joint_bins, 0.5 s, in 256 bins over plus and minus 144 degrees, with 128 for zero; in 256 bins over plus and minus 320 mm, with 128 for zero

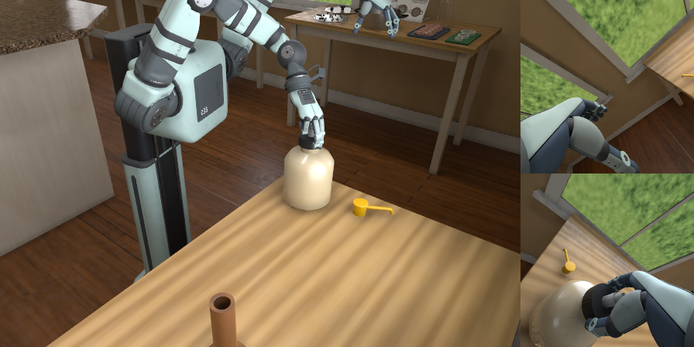R joints 155 -9 51 108 64 -30 49, 446 -60 177, 0 -1 -100, 73 -68 0, 52, tips 13 9 105, 19 75 107, 5 73 105, -8 36 47. L joints 164 29 45 85 68 -34 -41, 506 246 366, 0 0 -100, -100 0 0, 81, tips 13 10 103, 18 -89 104, 3 -89 105, -11 -90 102. Torso joints 680. Base. Camera 717 -918 641, -36 76 -54, 90 43 0

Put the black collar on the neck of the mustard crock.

128 129 128 129 127 130 127 176 127 120 129 128 129 128 128 133 129 128 128 128 128 128 128 128 128 128 128 255 128 128 128 128 128 128 128 128 128 128 128 128 128 128 128 128
